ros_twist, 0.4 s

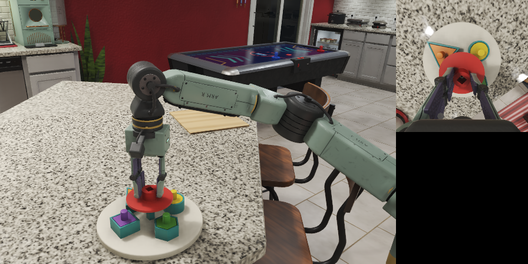R 681 -386 99, 0 0 -100, -82 57 0, 34. Base. Camera 874 258 514, -40 -83 -38, -91 42 2

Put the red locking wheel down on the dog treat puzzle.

twist: {linear: {x: 0.001, y: 0.000, z: -0.024}, angular: {x: 0.00, y: 0.00, z: 0.00}}
gripper: {position: 0.026}
cmd_vel: {linear: {x: 0.000, y: 0.000}, angular: {z: 0.000}}
